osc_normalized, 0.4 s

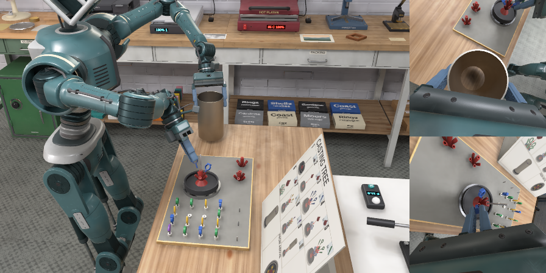R 432 -147 105, 49 -32 -81, 47 -68 56, 9. L 455 147 147, 14 -54 -83, -96 -26 0, 99. Base. Camera 631 -1253 866, -12 85 -52, 99 13 -2

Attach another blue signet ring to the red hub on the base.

[0.007, -0.006, -0.012, -0.005, -0.006, -0.014, 0.89, 0.000, 0.000, 0.000, 0.000, 0.000, 0.000, -0.56, 0.000, 0.000, 0.000]
